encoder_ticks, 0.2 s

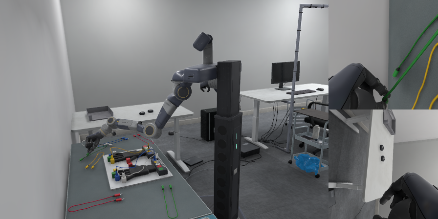R joints 98 45 -41 136 52 -102 -40, 320 -446 1076, 20 -61 -76, 95 31 0, 11, tips 16 29 124, 15 65 125, 7 43 74, -10 40 66, -21 39 60. L joints 46 41 -38 56 -23 -59 9, 544 590 823, -27 61 -75, -90 -43 -2, 0, tips 5 -41 123, 20 -56 127, 7 -44 64, -10 -41 57, -22 -41 52. Torso joints 581. Base. Camera -766 1322 1451, 64 -72 -25, -75 -66 -4
3166,2561,1579,3599,2643,883,1598,11,16,29,124,15,65,125,7,43,74,-10,40,66,-21,39,60,2575,2517,1616,2685,1789,1376,2149,0,5,-41,123,20,-56,127,7,-44,64,-10,-41,57,-22,-41,52,581,0,0,2048

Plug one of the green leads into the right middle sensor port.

3166,2560,1578,3599,2642,883,1598,10,15,29,124,15,65,125,7,43,73,-10,40,65,-21,40,60,2602,2503,1663,2765,1878,1323,2108,0,16,-47,122,18,-43,123,7,-45,63,-11,-42,56,-22,-42,51,581,0,0,2048
